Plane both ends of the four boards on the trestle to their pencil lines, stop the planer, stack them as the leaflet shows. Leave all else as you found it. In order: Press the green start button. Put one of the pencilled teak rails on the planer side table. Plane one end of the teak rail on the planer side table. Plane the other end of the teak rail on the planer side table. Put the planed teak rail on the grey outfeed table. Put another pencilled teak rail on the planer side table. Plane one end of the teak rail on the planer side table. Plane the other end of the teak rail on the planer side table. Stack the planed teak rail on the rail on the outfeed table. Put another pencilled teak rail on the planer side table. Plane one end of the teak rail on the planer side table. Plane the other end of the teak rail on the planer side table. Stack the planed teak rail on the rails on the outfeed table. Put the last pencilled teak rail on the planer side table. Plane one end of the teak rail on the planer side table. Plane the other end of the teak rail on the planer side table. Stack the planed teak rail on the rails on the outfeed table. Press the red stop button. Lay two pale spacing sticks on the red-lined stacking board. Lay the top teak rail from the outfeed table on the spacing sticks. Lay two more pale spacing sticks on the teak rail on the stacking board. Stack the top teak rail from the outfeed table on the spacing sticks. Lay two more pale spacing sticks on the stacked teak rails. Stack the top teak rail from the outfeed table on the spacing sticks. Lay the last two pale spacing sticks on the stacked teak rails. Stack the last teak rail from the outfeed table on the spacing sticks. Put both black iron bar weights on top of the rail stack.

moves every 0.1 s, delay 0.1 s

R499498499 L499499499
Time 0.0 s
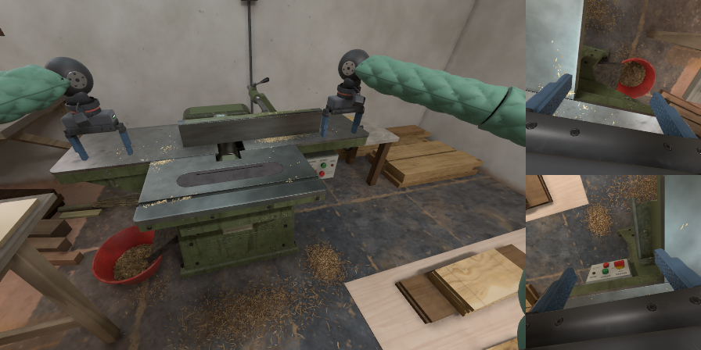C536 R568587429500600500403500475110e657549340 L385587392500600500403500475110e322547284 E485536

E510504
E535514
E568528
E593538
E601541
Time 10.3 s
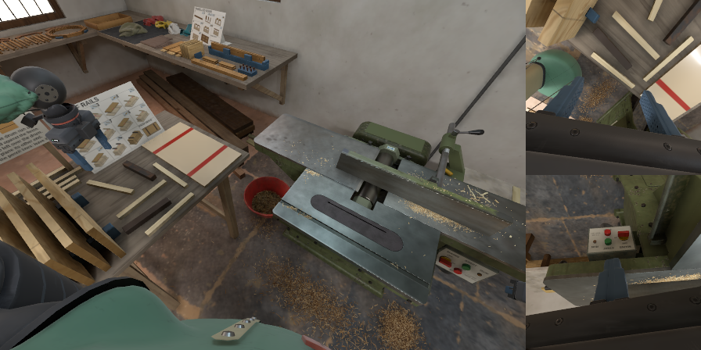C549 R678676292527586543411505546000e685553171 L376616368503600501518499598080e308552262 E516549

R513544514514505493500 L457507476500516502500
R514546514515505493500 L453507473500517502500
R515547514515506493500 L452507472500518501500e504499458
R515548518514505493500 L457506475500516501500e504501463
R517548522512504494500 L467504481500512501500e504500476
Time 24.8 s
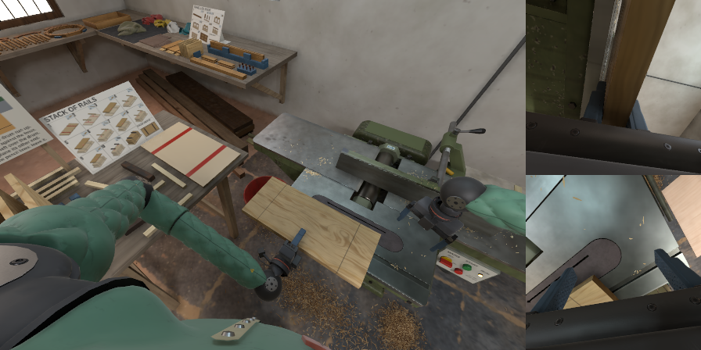C549 R624667331500600500549500413110e691572232 L536684342560501580500400502022e399638349 E516549

Le503502499
hold
hold
hold
L499497500501501499500
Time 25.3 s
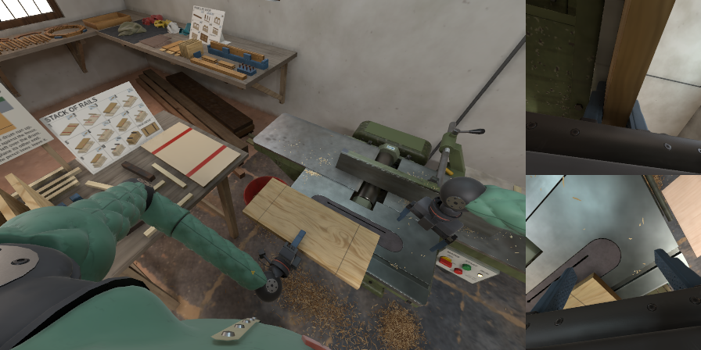C549 R624667332500600500549500413110e691573232 L536686342560499580500400500022e399639349 E516549

hold
hold
hold
hold
hold
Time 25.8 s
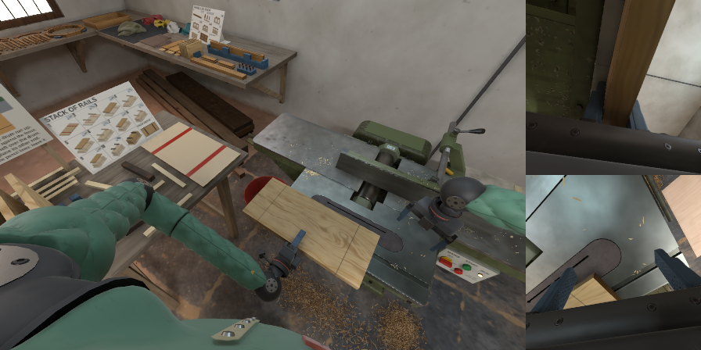C549 R624667331500600500549500413110e691572232 L536686342560500580500400500022e399638349 E516549

hold
hold
hold
L499498499500500500526
hold
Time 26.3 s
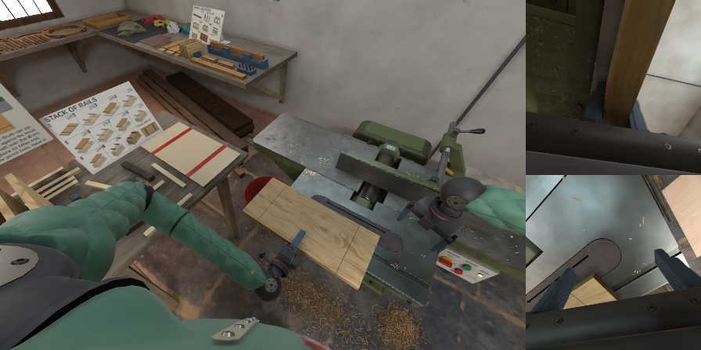C549 R624667331500600500549500413110e691572232 L536686342560500580500400500022e399638349 E516549

hold
hold
hold
hold
hold
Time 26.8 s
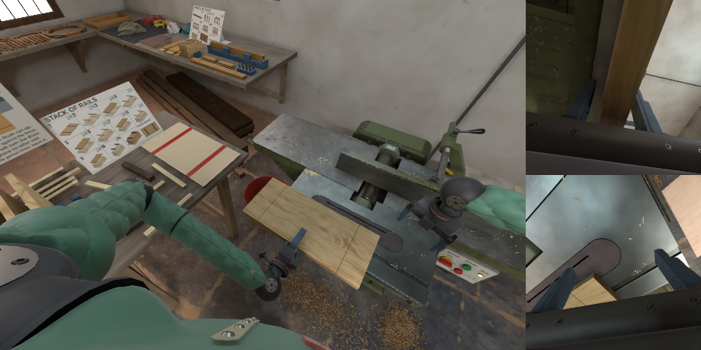C549 R624667331500600500549500413110e691573232 L536686342560500580500400500048e399638349 E516549

hold
R495498502500499500500 L495500495500499500500
R485499509500497500500 L489502486
R472500519500495500500 L481502475499499500500e491506491
R457500529500492500500 L472500462498500500500e485505488
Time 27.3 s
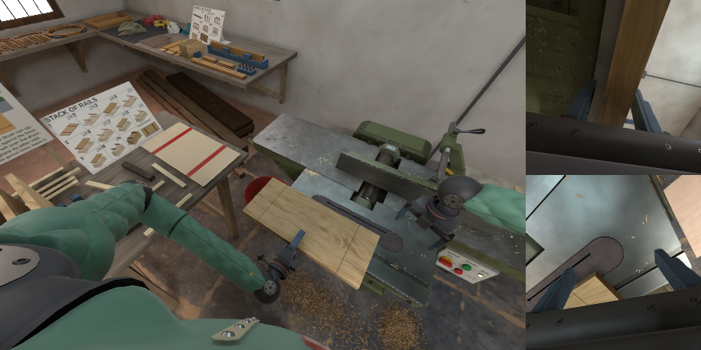C549 R621667333500600500550500414110e690574235 L534687340559500580500400500048e397640348 E516549

R448500535500490500500 L472498461491502499500e479500489
R447500536500490499500 L485495479480504499500e478488499
R446501537501490500500 L496494490471507499500e479477509
R446501537501490500500 L500492494468508499500e479470514
R447501536500490500500 L500492493468508499500e480468515
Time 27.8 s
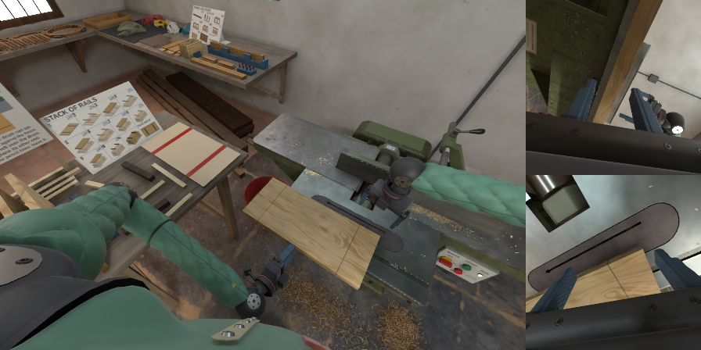C549 R596668352500600500565500424110e682582266 L525686326564521574500404527048e387636345 E516549

R447500536500489500500 L500491493469507499500e481465516
R446501536501489500500 L499491492468507499500e482462517
R447501536501490500500 L499490491468508499500e483459518
R456507529500492500500 L499490491468508499500e486457519
R475516516501495500500 L499489492467507499500e490454520
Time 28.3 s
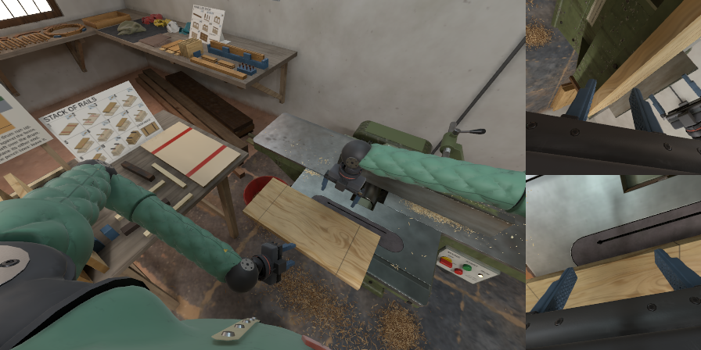C549 R568669372500600500578500438110e664588295 L525682321572555541506436576048e377619352 E516549

R492518504 L500488493467504500500e496455521
R500509499 L501488493468499503500e504459522
L501490496470493506540e511464523
R502499498500500500500 L501493500474487510540
L500496504479482514540
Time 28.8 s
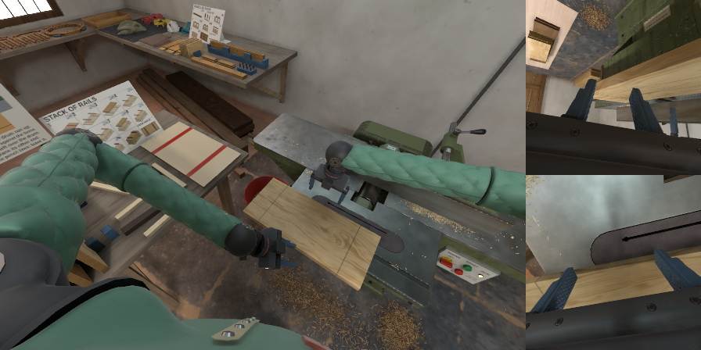C549 R561676376500600500581500441110e659591301 L525677318571570503507489599049e376599361 E516549

R500499499 L500498505484478517539
L500500505488476519500
L499501506491476520500e537501517
L499501506492476521500e540499518
L499500506493475521500e539500517
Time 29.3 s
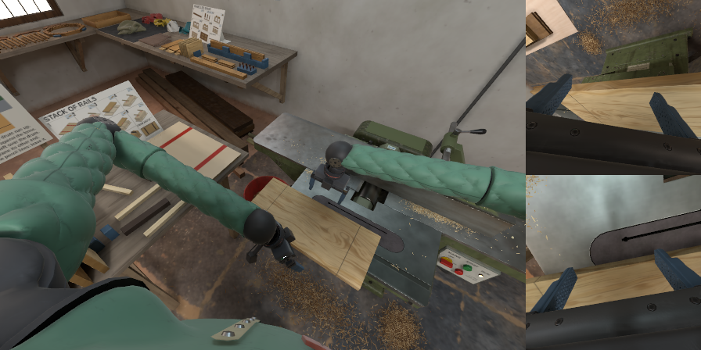C549 R561676376500600500581500441110e659591301 L524676321546589504465514593110e389597369 E516549

L499500505493475521500e539503514
L498500505492476520500e536502511
L498499504493479518500e531501509
L498498502495484514500e523501506
L499498501497489509500
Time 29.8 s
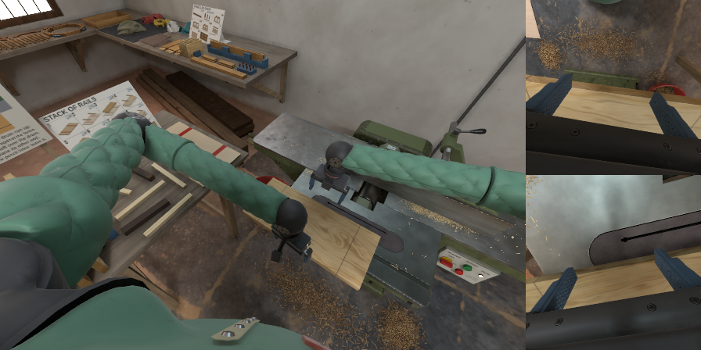C549 R561676376500600500581500441110e658591301 L523677324512599503428506569110e407598375 E516549

hold
hold
hold
hold
hold
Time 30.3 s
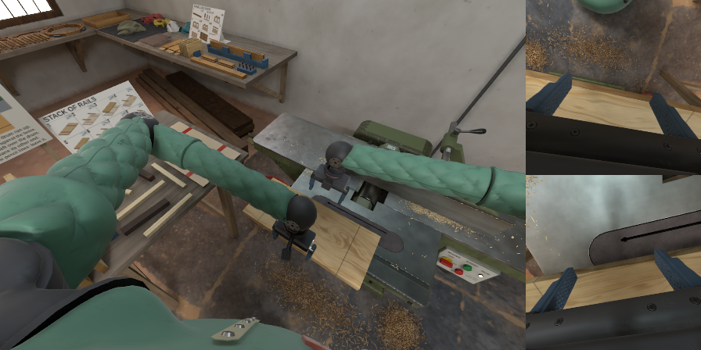C549 R561676376500600500581500441110e658591301 L523676324500600500419500559110e411599376 E516549

R498498500 L499500499
L498500499
hold
hold
hold
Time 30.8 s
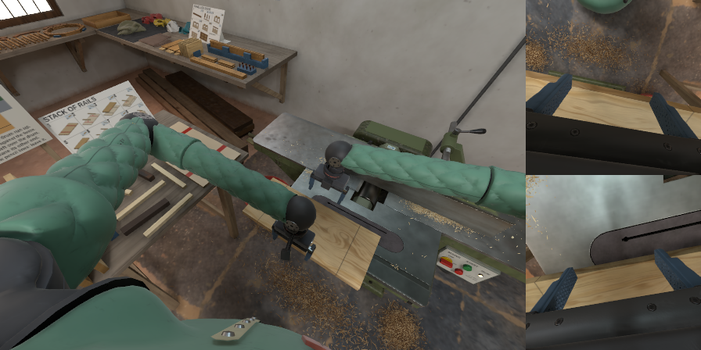C549 R560676376500600500581500441110e658591301 L523677324500600500419500559110e411599376 E516549

hold
hold
hold
hold
R501508498 L501507500
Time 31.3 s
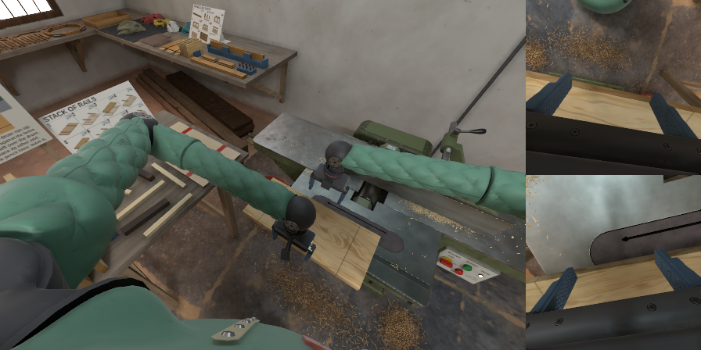C549 R560676376500600500581500441110e658591301 L523677324500600500419500559110e411599376 E516549

R503518497500501500500 L502515501500501500500
R501525496 L502522502
R497524494 L503524504
R493514491 L505515506e505503500
R492504490 L507504509
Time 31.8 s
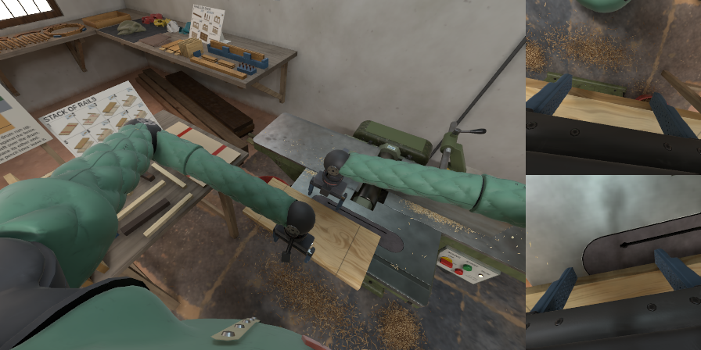C549 R561684375500600500580500441110e657596300 L524684325500600500420500560110e412604374 E516549

R493499491 L506498508
R494497491 L505497507
R495488488499501501500 L506488507501502499500
R501480484499504501500 L508479506501504499500
R518482471499512501500e520491479 L514480503502513498500
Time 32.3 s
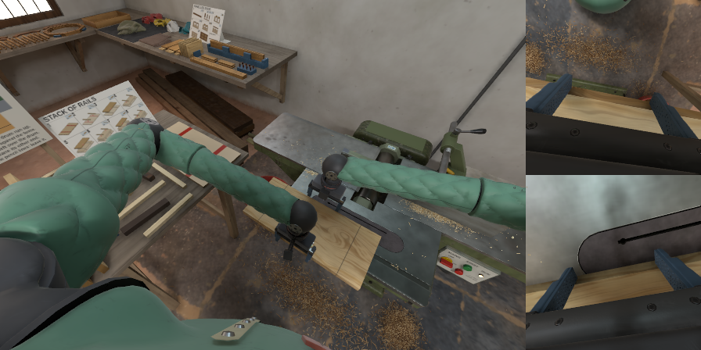C549 R560685372501600501579500439110e657597299 L525686327499600498421500561110e413602375 E516549

R533491457498521502500 L520488500502521498500
R540496449498525503500 L525492499502525498500
R540497446498526503500 L529493500502526497500e531485510
R536497447499525503500 L531494501502526497500
R534497446499526503500 L533494502501526497500
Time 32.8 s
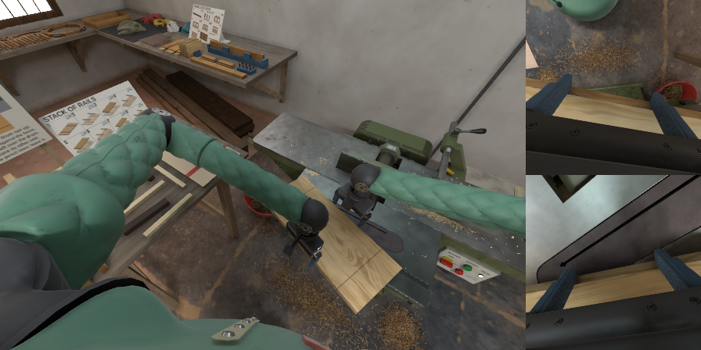C549 R581682355502600501552500415110e673593277 L531683325498600499448500585110e424596379 E516549

R529496448499525503500 L534493502501526497500
R526495448499525503500e520488446 L536493502500526496500
R524495447499526503500e518485446 L540493500500526496500
R522495449500525503500 L543493499500526496500
R523496449500526503500 L549493499500526496500
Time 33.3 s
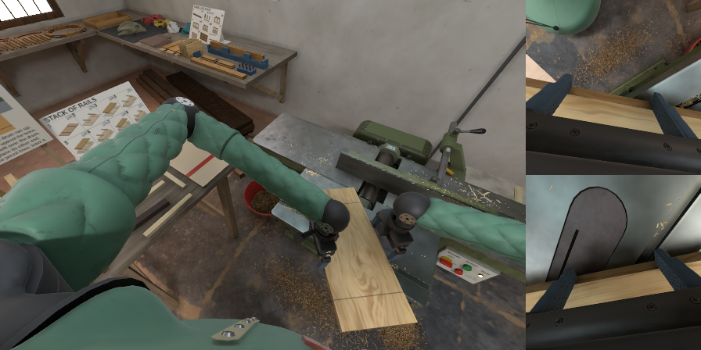C549 R603682328503600500504500400110e686586244 L545683325497600500496500600110e441590382 E516549

R522495454501525503500 L552494500500526497500e549489499
R526496464501524503500 L559495504499524497500e554490496
R531497476501522503500 L567495509499522496500e555494493
R534498489501518503500 L569497513499518496500
R535499500501514503500 L568498516499515496500
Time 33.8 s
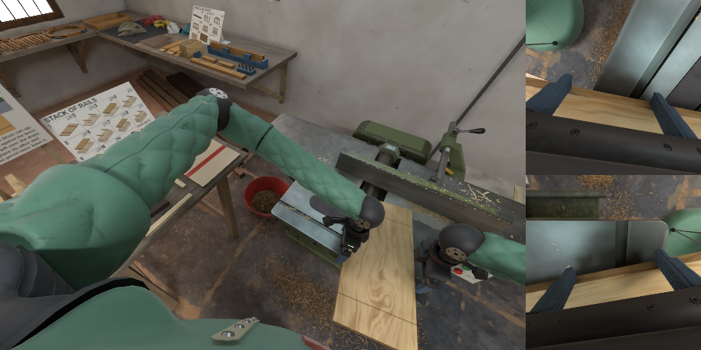C549 R623683306502600499457500410110e690576215 L570683330497600500543501590110e466584382 E516549

R530501510501510502500 L559500517499510497500
R523503514502507502500 L548502515500507497500
R512502514 L532501510500503496500
R502501511502500502500 L517500503e513505494
R496499509 L509499501
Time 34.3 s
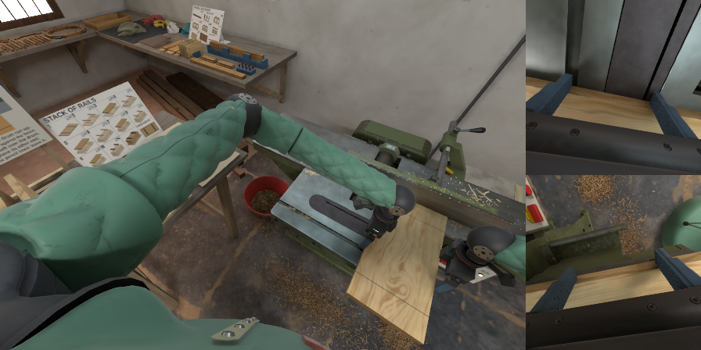C549 R641686307502600499441500419110e689572207 L594687341497600500559502581110e482586377 E516549

R497500509 L508499501
R499500510 L510500502
R500500511 L510500503
R500500511 L510499502
R498499509 L508499500
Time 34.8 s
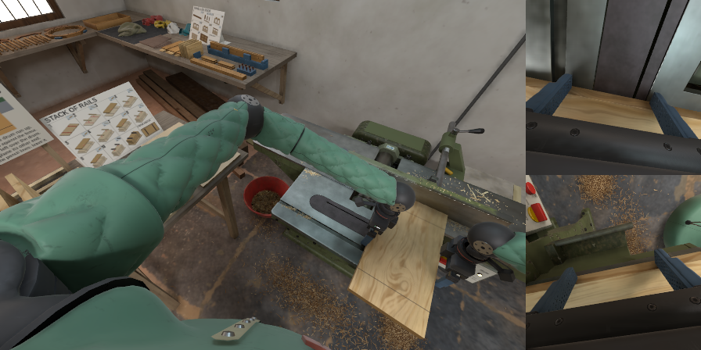C549 R644687311501600499441500419109e691573210 L598687345499600500559501581110e485586377 E516549

R496498507
hold
L505498497
hold
hold
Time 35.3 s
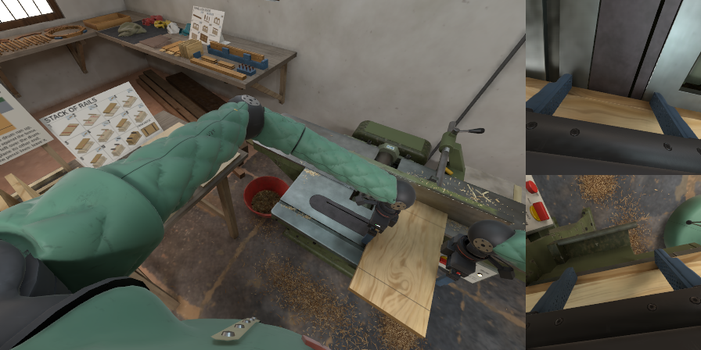C549 R645687312501600499441499419109e691573211 L598687346499600500559501581110e485586377 E516549

hold
hold
R493498507 L502498498
R491498509 L500498500
R487498511 L496498502
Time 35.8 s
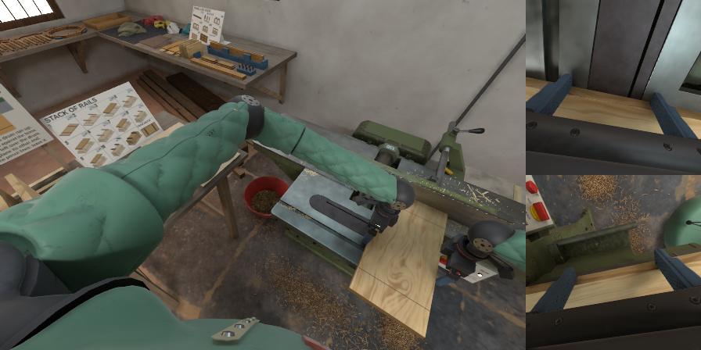C549 R644687312501600499441499419109e690573211 L598687346499600500559501581110e485586377 E516549

R483498513 L493498504
R482498513 L491498505
R482498513e499507518 L492498504
R483498513e499506519 L492498504
R483498512 L493498504
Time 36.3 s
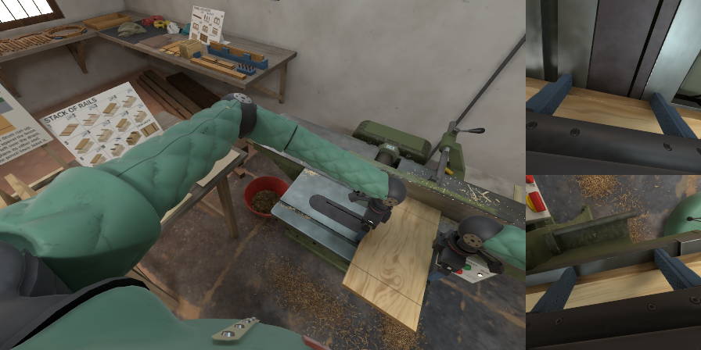C549 R639687315501600499441500419109e690575216 L593687350499600500559501581110e479586379 E516549

R483498512 L493498504
R483498513 L492498504
R481498514 L491498505
R480498514 L490498505e494498502
R479498515 L489498506e494499502
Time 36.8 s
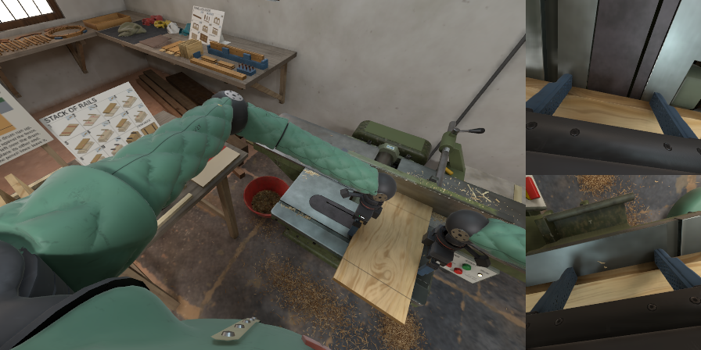C549 R634687319501600499441500419109e690578222 L588688353499600500559500581110e473585381 E516549

R478498516 L488498507
R478498517 L487498508
R477498517 L487498508
R477498517 L487498508
R477498517 L487498508
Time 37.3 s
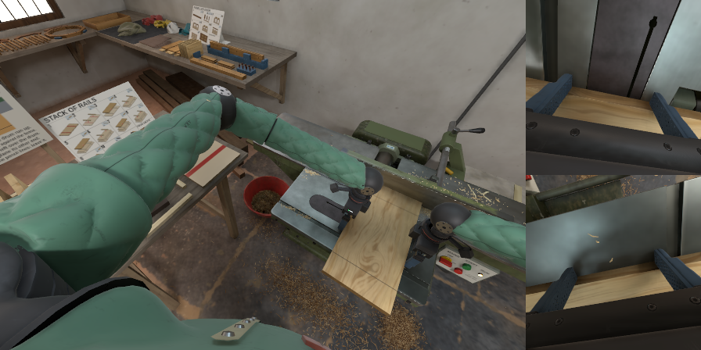C549 R626687325501600499441500419109e689582229 L579687360499600500559500581110e465583383 E516549

R478498517 L487498508
R477498517 L487498508e492500501
R478498517 L487498508e493499501
R478498517 L487499508e492500501
R478498517 L487499508
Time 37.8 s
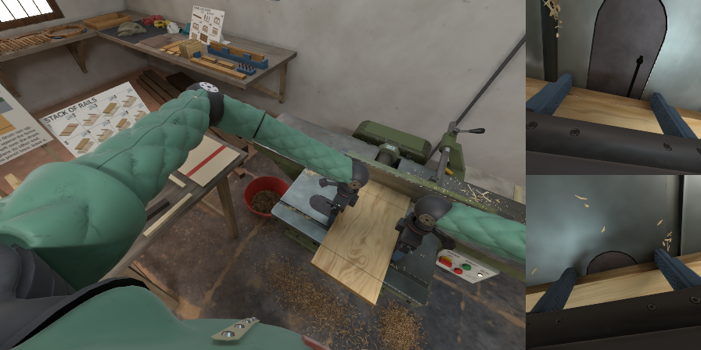C549 R617687332501600499441500419110e687587238 L571687366499600500559500581110e457581385 E516549

R478498517 L487499508
R477498517 L487498508
R478498517e492508524 L487498508
R478498517e492507524 L488498508
R478498517e492507524 L488498508
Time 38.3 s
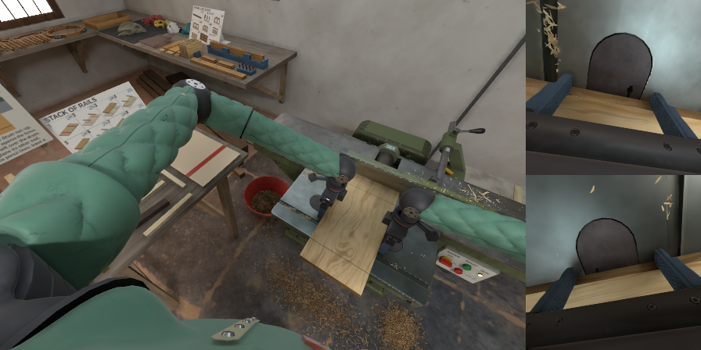C549 R609687338501600499441500419110e684591247 L563687372499600500559500581110e448580386 E516549

R478498517e491510523 L487498509
R478498518 L487498509
R478498518 L487498509
R478498517 L488498508
R478498517 L488498508
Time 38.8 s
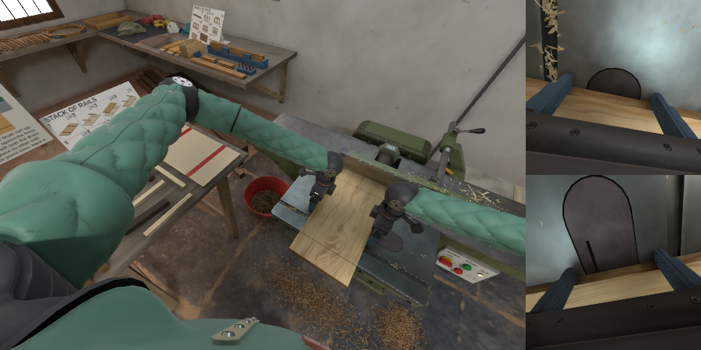C549 R601687344501600499441500419110e681594256 L554687378499600500559500581110e440578386 E516549

R478498517 L488498508
R478498518 L487498509e493499500
R478498517 L488498509
R478498517 L488498509
R478498517 L488498509
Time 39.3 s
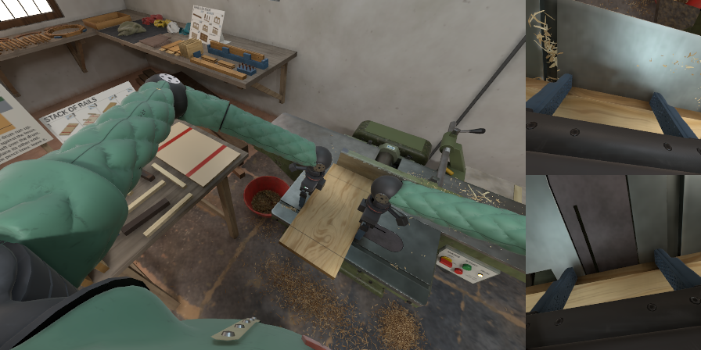C549 R593687349501600499441500419110e677598265 L547687384499600500559500581110e433576386 E516549

R478498518 L488498508
R479498518e487505523 L488498508
R479498517 L488498508
R479498517 L489498508
R479498517 L489498508
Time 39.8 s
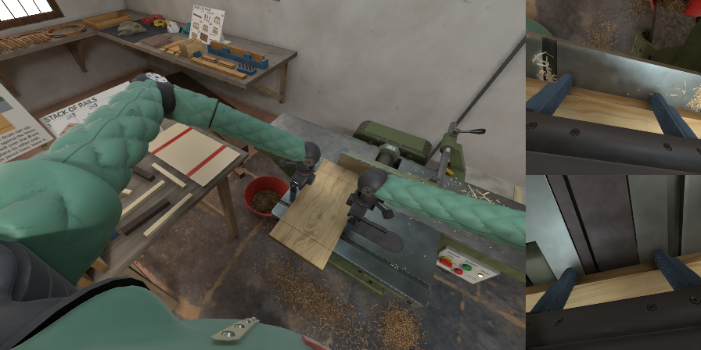C549 R584687356501600499441500419109e673600273 L538688390499600500559500581110e425576385 E516549

R479498517 L489498508e493500499
R482498514 L492498506e498499500
R486498511 L496498503e501501500
R491498509 L500498500e503503500
R493498507 Le504505500
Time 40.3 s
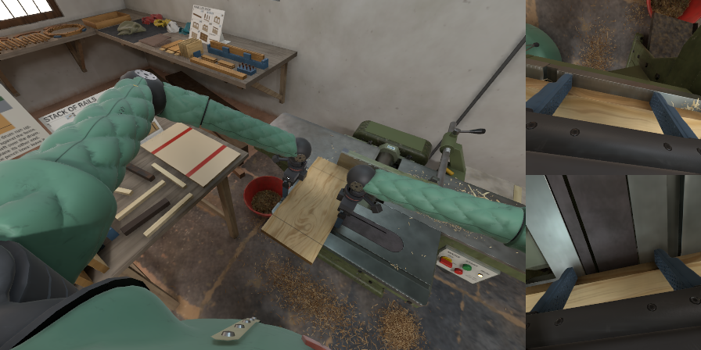C549 R578687361501600499441500419110e668603280 L532687395499600500559500581110e420574385 E516549

hold
hold
hold
hold
R491497505 L504498494
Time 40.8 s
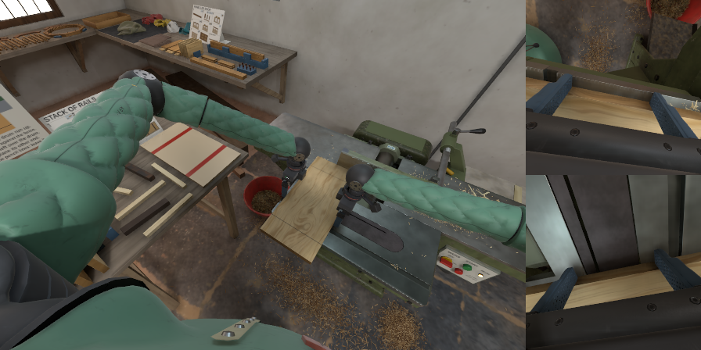C549 R577687361501600499441500419109e668603280 L531687396499600500559500581110e419573385 E516549

R488495502 L503496489
R482486492502495501500 L494487473499496499500
R478477483502490501500 L486478457499491498500
R484478492502483502500 L487478453499484498500e483499496
R495487507501478502500 L495487459499478498500e494503498
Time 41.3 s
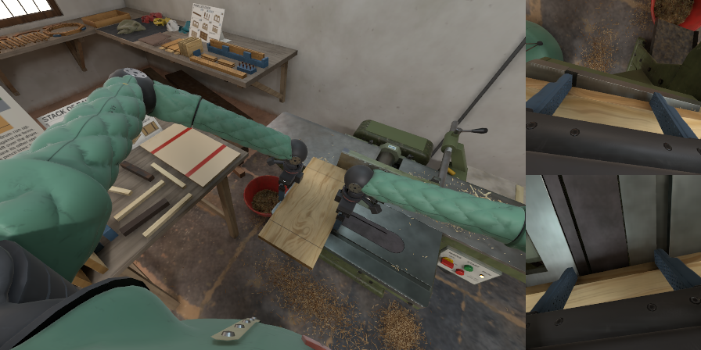C549 R574684355502600499447500415109e668601278 L525684386499600501553500585110e412571381 E516549

R500493516501475502500 L503494463499475498500e499512498
R499496519501475503500 L507496466499475498500e501515498
R496496519500475503500 L509494468499476497500e503514498
R492496517500475503500 L510494467499476497500e505513499
R488495515500476503500 L512494468499476497500
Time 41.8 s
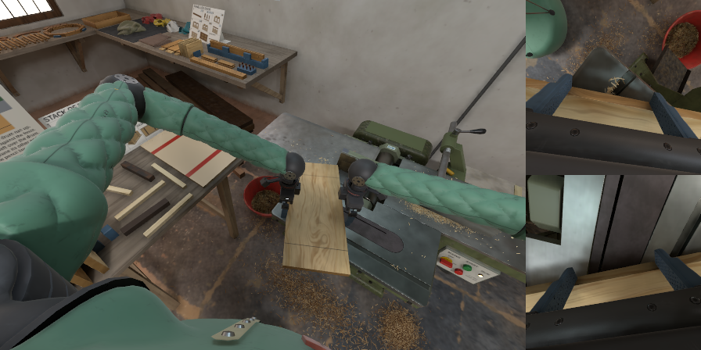C549 R579682363502600500490500400110e669596282 L521683369498600501509500600110e408576381 E516549

R487494514500475502500 L514493468500476497500
R485495513500475502500e488495521 L517493469500476497500
R483496512500475503500 L519494471500476497500
R481496511499475503500 L521495474501476497500
R479498508499476502500 L522495476501476497500
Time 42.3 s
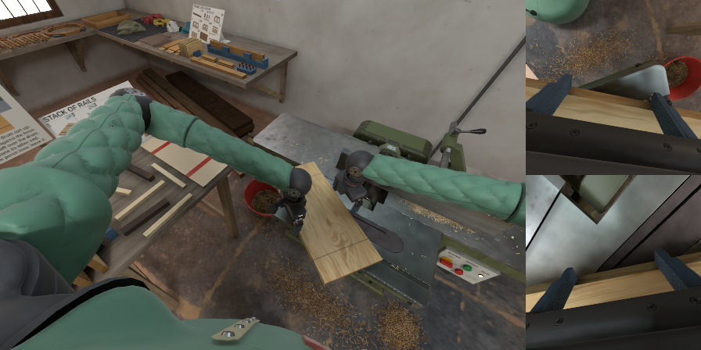C549 R579682372502600501533500406110e666592289 L524683353498600500467500594110e411585380 E516549

R477499507498475502500 L523496479501476497500e520519499
R476501505498476502500 L524498483501477497500e521518499
R476506504498478501500 L523503488502479498500e520521497
R477511502498481501500 L520508493502482498500e516520496
R482509497497490501500 L514505500502490498500
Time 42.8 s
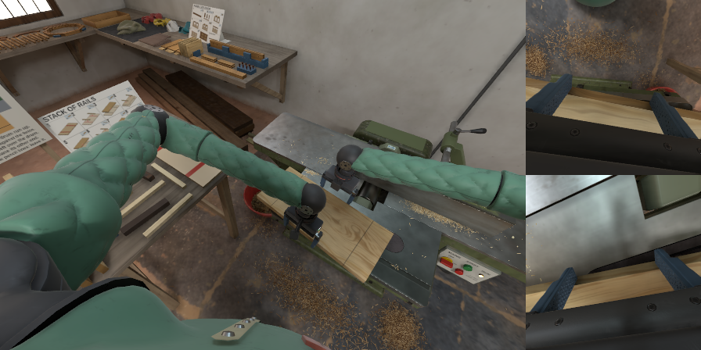C549 R572683381501600502575501434110e660591298 L533684338498600499425499566110e419596378 E516549

R488504494 L507501504502497498500
R494499496498500502500 L502497503
R498495500 L499494499
R503480503499503501500 L494480495502503499500
R510467503499507501500 L487468495501507499500
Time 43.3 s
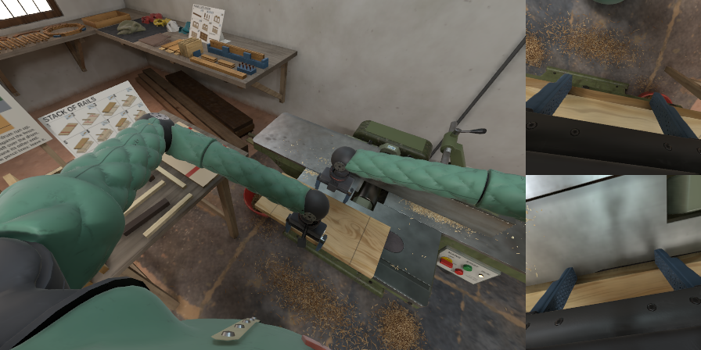C549 R569687382501600501581500442110e658592300 L535687336499600499419500558110e421600377 E516549

R519475491499520501500e513490488 L479476508500520499500e480471506
R526489475499532500500 L473490523500533500500
R525497465500538500500 L474497534500539501500
R520498462500539500500 L479497537500539500500
R514498460500539500500 L485497539500538500500e486471503
